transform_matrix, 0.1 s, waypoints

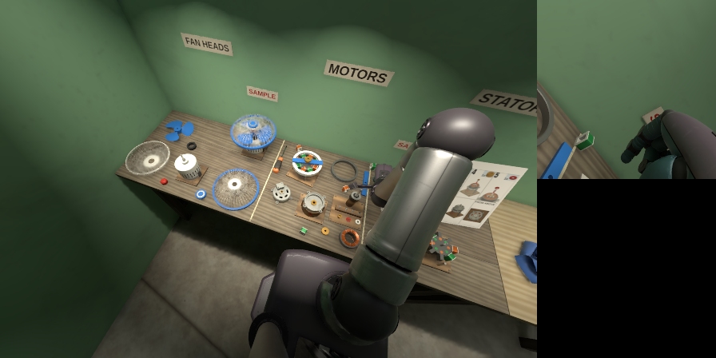R 605 -131 133, 40 -31 -86, 91 9 39, 16, tips 15 25 124, 15 68 125, 7 43 74, -10 40 66, -22 39 59. Base. Camera 7 176 874, 49 17 -85, 33 -94 0
matrix: 0.046 0.915 0.402 0.605 0.947 0.088 -0.309 -0.131 -0.318 0.395 -0.862 0.133; gripper: 0.016; thumb: 0.015 0.025 0.124; index: 0.015 0.068 0.125; middle: 0.007 0.043 0.074; ring: -0.010 0.040 0.066; little: -0.022 0.039 0.059
base: 0.000 0.000 0.000

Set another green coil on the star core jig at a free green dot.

matrix: 0.022 0.909 0.417 0.691 0.945 0.118 -0.306 -0.125 -0.327 0.401 -0.856 0.100; index: 0.015 0.067 0.125
